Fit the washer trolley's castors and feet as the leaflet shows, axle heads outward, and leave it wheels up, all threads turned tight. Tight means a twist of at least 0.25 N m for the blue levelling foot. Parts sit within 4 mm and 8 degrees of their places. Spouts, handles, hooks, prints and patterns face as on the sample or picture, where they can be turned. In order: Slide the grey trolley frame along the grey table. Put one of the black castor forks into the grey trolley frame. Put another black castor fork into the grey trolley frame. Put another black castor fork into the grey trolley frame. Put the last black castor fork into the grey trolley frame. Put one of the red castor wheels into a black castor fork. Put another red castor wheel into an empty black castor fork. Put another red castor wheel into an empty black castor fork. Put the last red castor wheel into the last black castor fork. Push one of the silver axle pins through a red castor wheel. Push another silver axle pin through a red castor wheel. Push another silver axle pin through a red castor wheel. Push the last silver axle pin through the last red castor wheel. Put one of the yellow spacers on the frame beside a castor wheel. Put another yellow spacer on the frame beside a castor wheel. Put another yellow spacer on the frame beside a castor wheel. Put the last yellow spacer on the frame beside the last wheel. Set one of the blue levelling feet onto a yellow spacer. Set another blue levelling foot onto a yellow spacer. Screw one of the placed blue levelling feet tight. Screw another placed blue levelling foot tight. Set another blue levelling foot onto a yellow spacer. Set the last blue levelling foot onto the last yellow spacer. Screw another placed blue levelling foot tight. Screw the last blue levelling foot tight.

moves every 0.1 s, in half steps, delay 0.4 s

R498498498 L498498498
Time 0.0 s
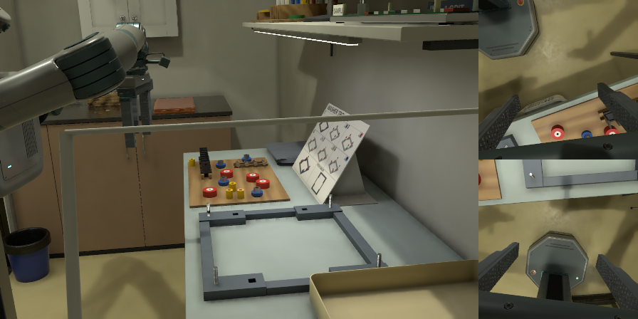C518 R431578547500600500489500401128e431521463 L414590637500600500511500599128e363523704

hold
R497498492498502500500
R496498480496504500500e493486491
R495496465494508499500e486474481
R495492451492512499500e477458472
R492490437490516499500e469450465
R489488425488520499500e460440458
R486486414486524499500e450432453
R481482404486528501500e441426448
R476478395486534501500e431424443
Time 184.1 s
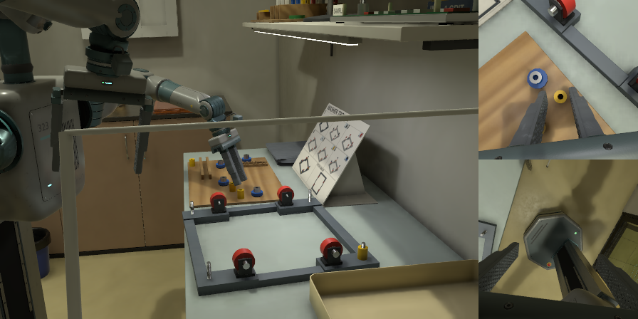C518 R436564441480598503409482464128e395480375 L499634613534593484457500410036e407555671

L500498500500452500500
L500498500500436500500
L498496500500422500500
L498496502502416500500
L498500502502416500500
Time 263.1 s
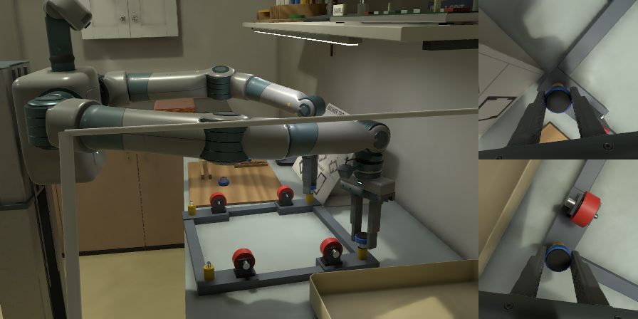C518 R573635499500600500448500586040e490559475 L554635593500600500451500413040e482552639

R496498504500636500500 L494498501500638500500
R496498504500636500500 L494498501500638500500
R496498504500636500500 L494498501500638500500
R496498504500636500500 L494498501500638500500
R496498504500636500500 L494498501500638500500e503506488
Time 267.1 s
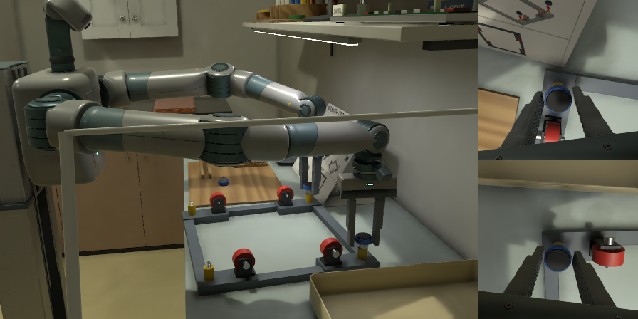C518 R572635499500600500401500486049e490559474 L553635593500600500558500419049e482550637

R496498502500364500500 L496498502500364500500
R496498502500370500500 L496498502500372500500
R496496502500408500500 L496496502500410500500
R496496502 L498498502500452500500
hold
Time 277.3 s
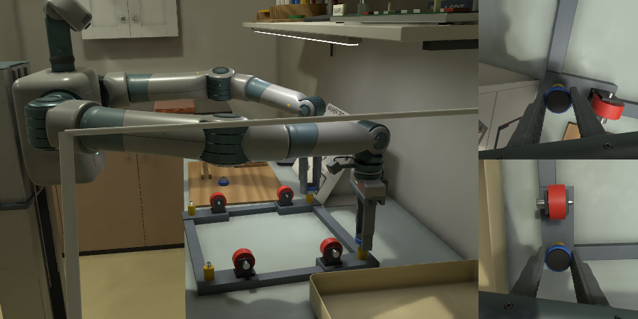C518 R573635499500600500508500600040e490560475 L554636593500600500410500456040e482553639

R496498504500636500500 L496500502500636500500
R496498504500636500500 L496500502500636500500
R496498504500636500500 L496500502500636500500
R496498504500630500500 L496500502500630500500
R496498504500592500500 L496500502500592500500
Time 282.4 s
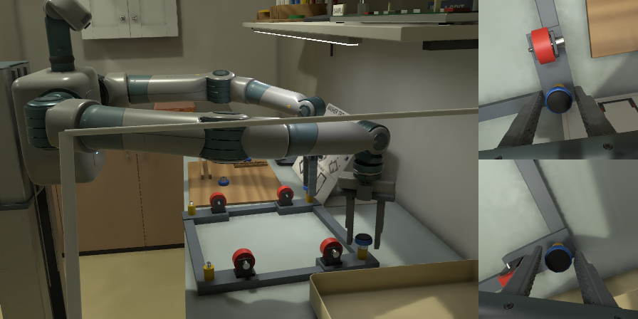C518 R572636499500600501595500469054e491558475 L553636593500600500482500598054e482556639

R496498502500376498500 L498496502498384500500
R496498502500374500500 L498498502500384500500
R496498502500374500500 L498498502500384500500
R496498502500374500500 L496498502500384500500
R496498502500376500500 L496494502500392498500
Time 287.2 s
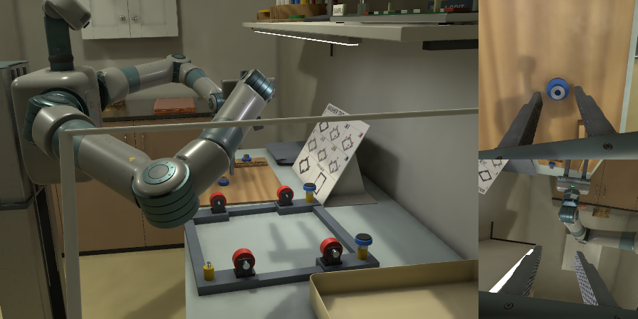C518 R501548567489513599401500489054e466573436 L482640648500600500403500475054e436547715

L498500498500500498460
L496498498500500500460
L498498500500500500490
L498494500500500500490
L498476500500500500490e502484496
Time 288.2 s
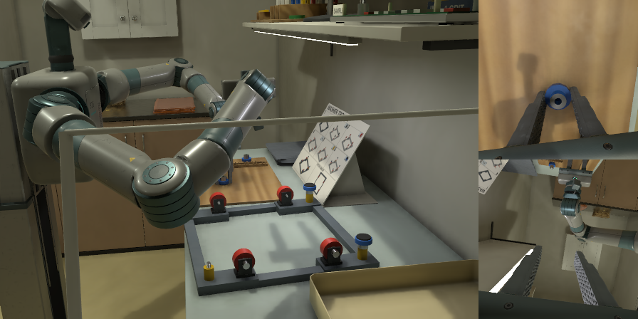C518 R501548567489513599401500489054e466574436 L482645648500600500403500475040e438551715

L520386399439450508500
L522388392435448512500
L524388390432448516500
L524388392432450520500
L522386392431454524500e493516505
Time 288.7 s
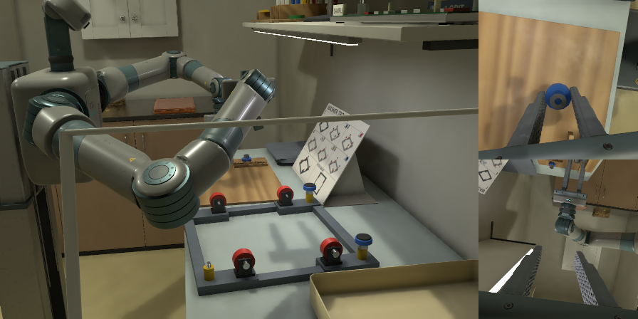C518 R501547567489512599401500489054e466574436 L484625640500599483408493462040e433543717

L522384394431458530500
L522382394429460533500
L522382396428464537500
L524380398428468539500
L524380400430474544500
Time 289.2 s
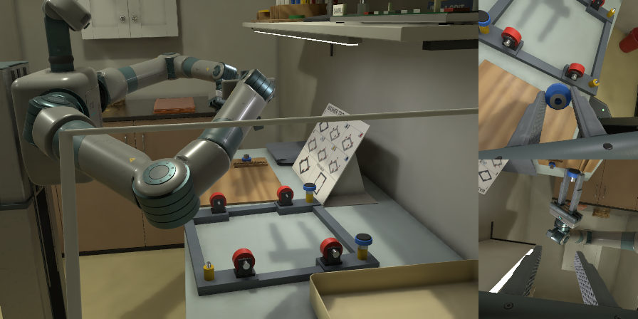C518 R501548567489513599401500489054e466574436 L490599614504576435433454442040e429545720

L523380402429480546500
L521380404429484546500
L518388411432490544500
L517398423438492540500
L514420441451496534500
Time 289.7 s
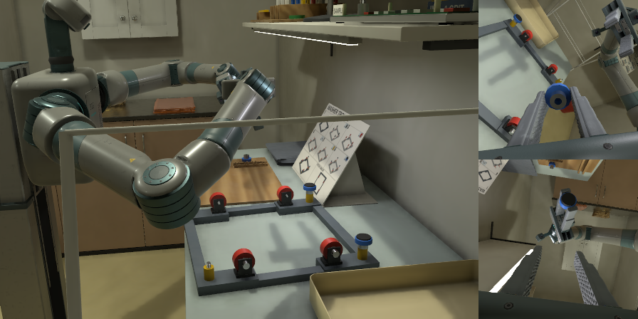C518 R501547567489513599401500489054e466574436 L495573592508535407465413464040e432552718

L508442457464498525500
L502466476
L499484490
hold
hold
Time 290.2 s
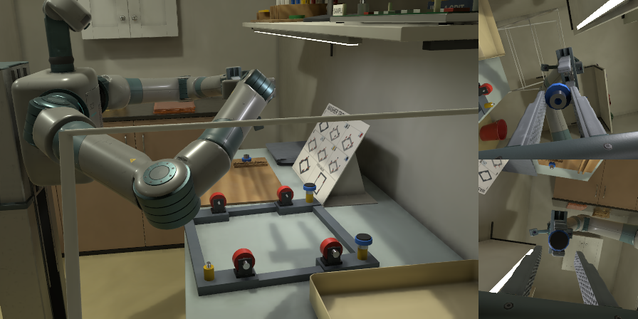C518 R501548567489513599401500489054e466574436 L500551575510494401495400506040e443567710

hold
hold
L496500498
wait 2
L498498500
L498498500
hold
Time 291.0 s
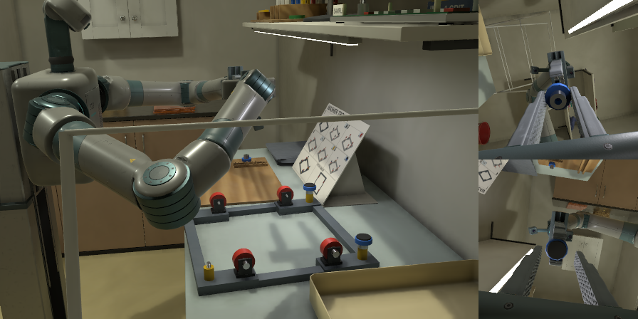C518 R501548567489513599401500489054e466574436 L500548573510488401499401512040e445571708

hold
R497502514
R495504528502500500500
R494506544
R493504550e524498526
R494502546
R492502537
R496500522
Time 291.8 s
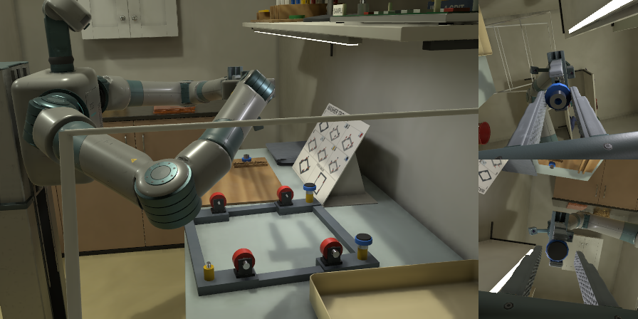C518 R501548569489512599401500489054e467574437 L500548572510488401499401512040e445571708

R497500510
R498498502
hold
R498498500500500500460
R498498500500500500460
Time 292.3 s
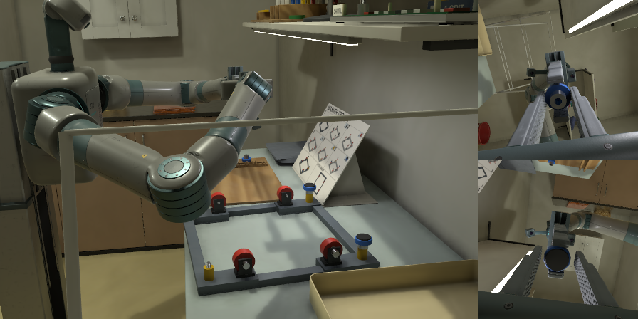C518 R500549578489512599401500489054e471573442 L500548573510488401499401512040e445571708

R496498500500500500460
hold
R496498500
hold
L498498500498498500500
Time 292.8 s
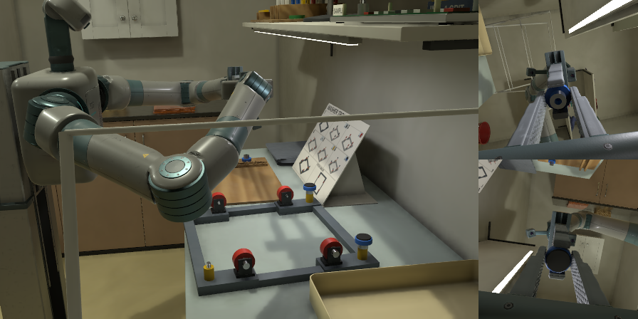C518 R500549578489512599401500489040e471573442 L500548573510488401499401512040e445571708

hold
hold
hold
hold
hold
L500498500500500500514
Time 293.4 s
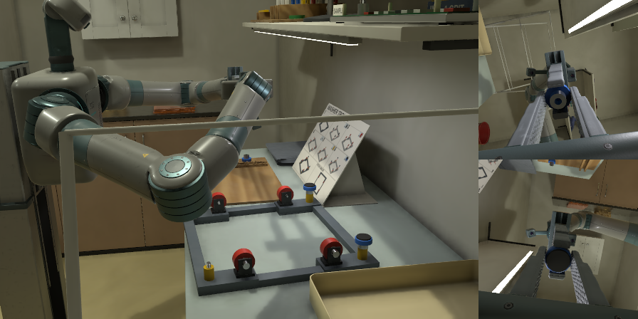C518 R500549578489512599401500489040e471573442 L500548572510488401499401512040e445572708

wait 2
L496498500
R499496488 L495500512
R501494468 L493502535
R497502451497498490500 L492514568506500501500
R487520449489492471500 L493532598516500500500
R474542461481486450500 L496552622530502501500e426448561
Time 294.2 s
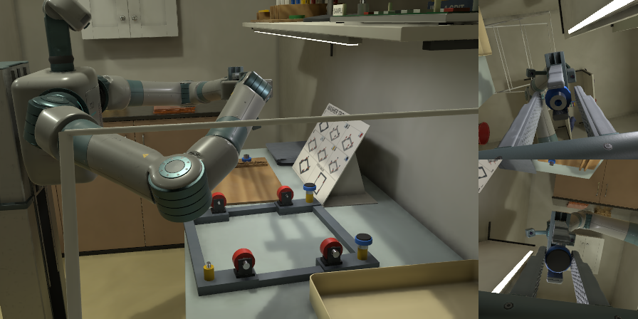C518 R500549578489512599401500489040e471573442 L501548573510488401499401512054e445572707

R463560484472480435500 L501572637542502502500e426430557
R458572502469476427500 L504582645550504501500
R457576508467472423500e517478514 L506590647554504501500
R457576508467468423500 L506590649556504501500
R457574508467464425500 L504590647556504503500
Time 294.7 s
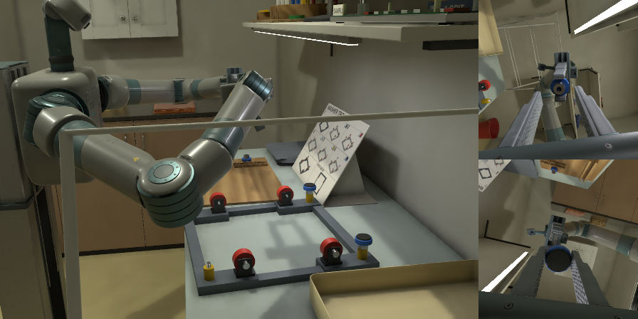C518 R499552569488518598402513485040e467574437 L499553587511496401499400504054e435568716

R457574508467460429500 L504590649558504503500
R457574506468458431500 L506590649558504501500
R459574506468454435500 L506588651558504501500
R457574504468450437500 L506588651556504501500
R457572504465444440500e539476552 L506586653556504501500e498478498
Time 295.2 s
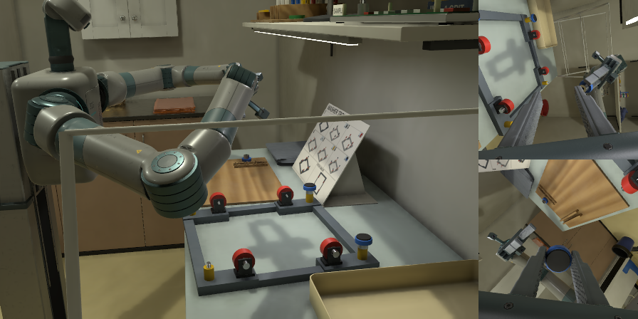C518 R490568570487547587429557458040e470570439 L501572619508533406500406467054e421556724

R457570504465442444500 L508586653558504501500e500478498
R457570504465438448500 L507584655558504501500e504482496
R456570502466436453500 L505584655558504501500e511490495
R458570500466432457500 L507582655558504501500e515494493
R458568500466430461500 L507580655558504501500e515496493
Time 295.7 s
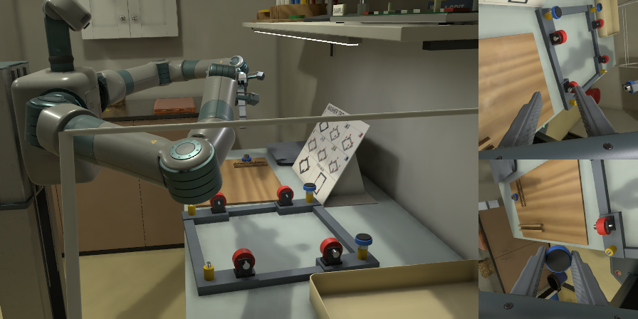C518 R481585572489572568483566427040e477567448 L502592653505568427501427432054e417551726

R458568500465428465500 L509578656558504501500e513500493
R458566502465426469500 L507578655558504501500e519500492
R456568500464426473500 L507582643554504501500
R458566500462424476500 L507588621546504500500
R460568498464428480500 L506588587534502499500
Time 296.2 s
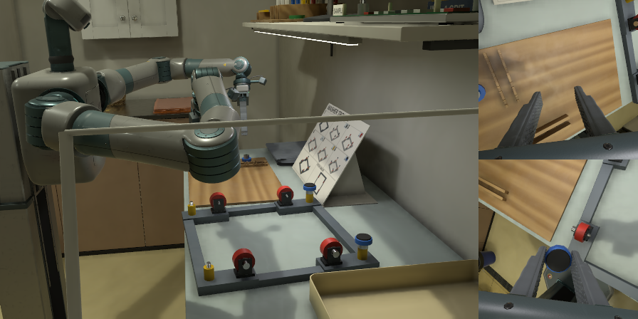C518 R472601573492590542543542420040e486562463 L503610687502592461500461408054e417549726

R466576501467434483500 L505576549520502498500
R474576500475450488500 L502554518
R484570498485470493500 L502526502
R492548497
R496526498
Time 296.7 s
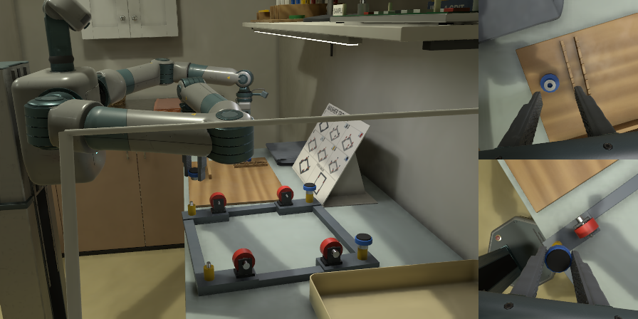C518 R463616574496599512586510451040e494561486 L504629717499600496498496400054e419551725

hold
hold
L498498498
R498498498
hold
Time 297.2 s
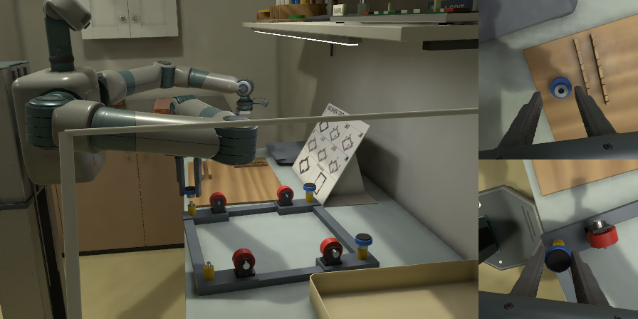C518 R460630574500600500596500471040e495567497 L504636720500600500498500400054e420553725

hold
R498498496 L498494496
L500494496
R498498496
hold
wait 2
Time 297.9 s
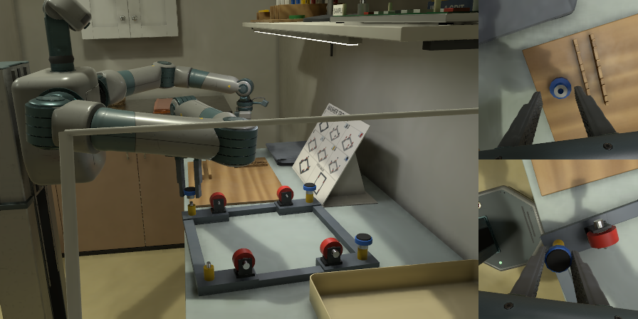C518 R460630574500600500596500471040e495567497 L504636720500600499498499400054e420554725

R498498498498498502500
R496498498494498503500
hold
hold
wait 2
R498498498504500498500
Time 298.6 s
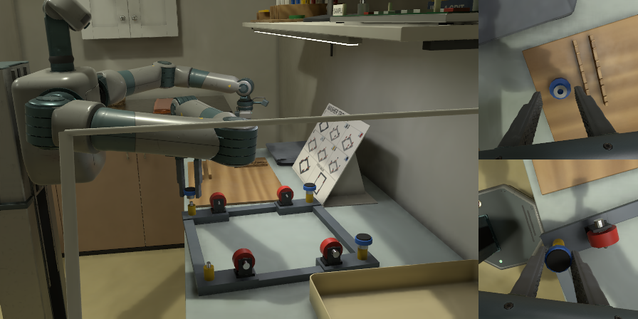C518 R460630573499600499596500472040e495567497 L504636720500600499498500400054e420553725

R498498500506500497500
hold
hold
hold
hold
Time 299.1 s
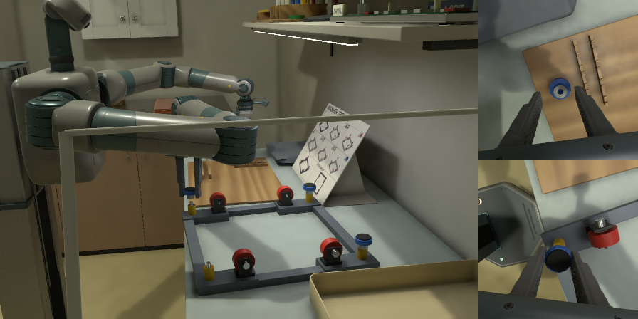C518 R460630573499600498596500472040e495567498 L504636720500600499498499400054e420553725

hold
R498508498500500498500 L497510494502500500500
R500516498 L497526492
R498522498 L497542492
R498520498 L496548496
R498516498 L498544498
R498514498500508498500 L498534498
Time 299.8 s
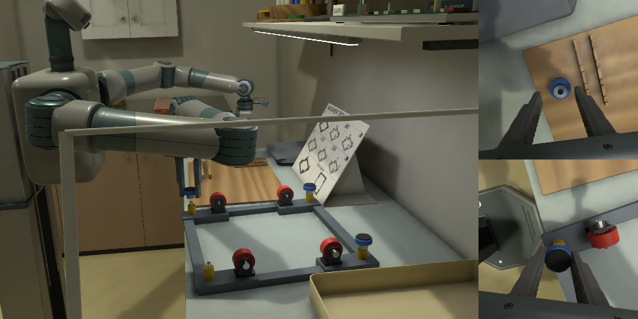C518 R460630574500600500596500472040e495567497 L504636720500600500498500400054e420554725

R498514498500544500500 L498520498
R498516498500588500500 L498508498500500500460
R498516498502620502500 L498502498500500500460
R496512500502630500500 L500494498500500500460
R496502500502632500500 L498484498500500500490
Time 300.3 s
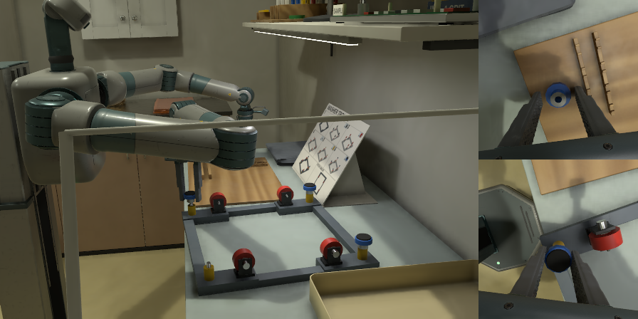C518 R460633574501600500596499471040e494569497 L504646719500600500498500400054e422557724

R496502500502632500500e496520498 L498468500500500500490e502484498
R496502500502634500500 L498448498500500500490
R496502500502634500500 L498436498
R496502500502634500500e498502500 L498442498
R496502500502634498500e502486496 L498454498
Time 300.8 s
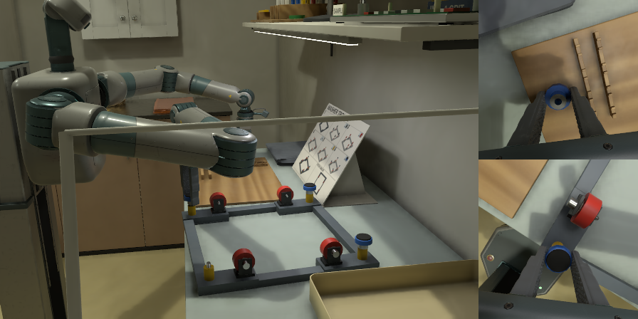C518 R460634573501600499547499412040e494574497 L504647719500600500498500400040e422558724

R496502502500634498500 L498472498
R496502502500634498500
R496502502502632498500
R496502502502632498500
R496502500502632498500
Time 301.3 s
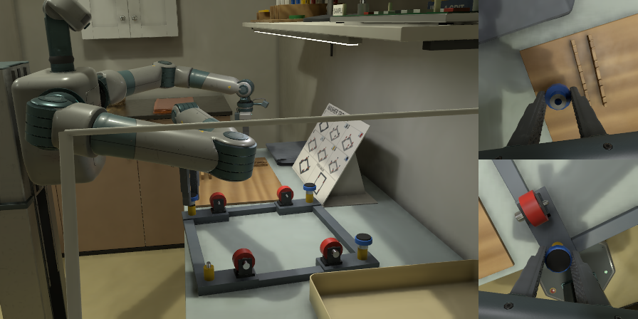C518 R460635573499600499451498413040e494575497 L504636719500600500498500400040e420553725

R496502500502634498500e501490490
R498502500502634498500
R498502500500626498500e503486494
R498502500500590498500
hold
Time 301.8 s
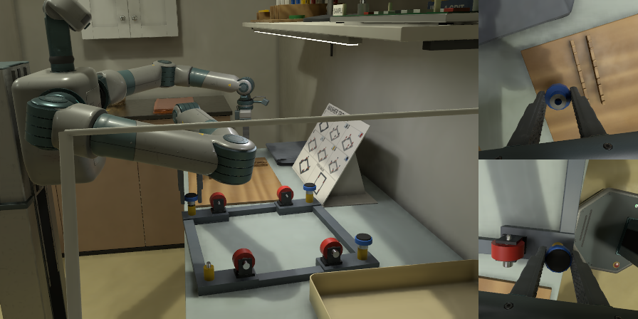C518 R460635573498600499400498493040e493578497 L504635719500600500498500400040e420553725

hold
hold
hold
R496502500500462498514 L498480484496500500500
R496502500500422498500 L495464463488500499500
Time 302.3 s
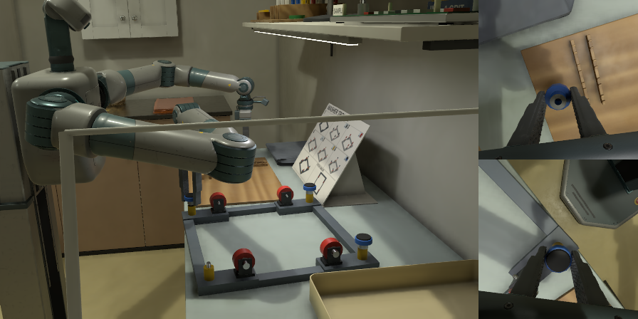C518 R460635574498600500424498565040e493576496 L504635719500600500498500400040e420553725

R498502500500394498500 L495446425478498498500
R498498498500386500500 L494436393466498499500
R498498498500386500500 L493426365458498498500
R498498498500384500500 L494420351452498499500e502490498
R498498498500384500500 L493418345450498499500e502490498
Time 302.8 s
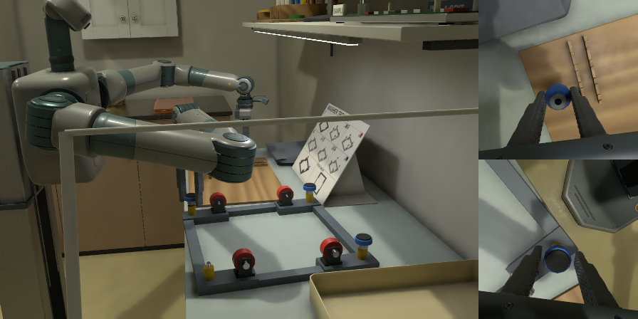C518 R460635574498600500418498558054e493576496 L504633717500600499498499400040e420552725

R498494498500390500500 L493416345448496499500
R498478498500424500500 L493414343448496499500
R498458498502460500500 L491412344448496499500
R506426499510492503500 L493412345448498499500
R516404496519504508500e496446437 L493412345448498499500
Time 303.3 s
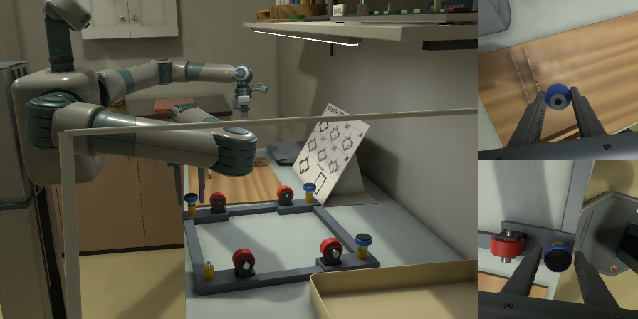C518 R460635574499600499403499476054e494572497 L504619693502596473499473404040e418550726

R535384493539514516500e481462384 L493410345448498499500e516508496
R551376491554518521500 L493410345448496499500
R563372490566522526500 L492410347448496497500
R567370488570524529500 L492410347448496497500
R569368490570524529500 L492408351448498497500
